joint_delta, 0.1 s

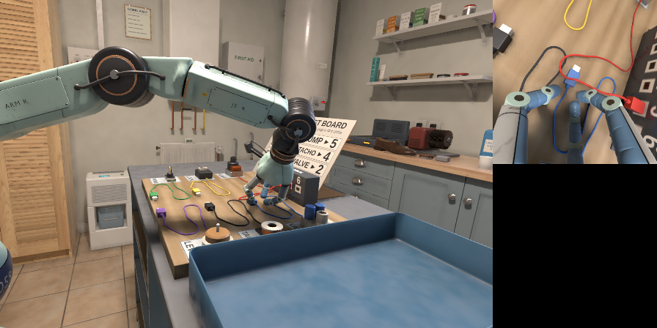R joints 20 54 43 34 85 -26, 625 -96 877, 2 52 -85, 100 -1 2, 22, tips 0 -33 146, 10 6 146, -10 6 147. Torso joints 179. Base. Camera 278 -703 1116, 42 88 -21, 90 -42 5

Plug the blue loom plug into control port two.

R493494525501480495499t500500500i500500500m500500500
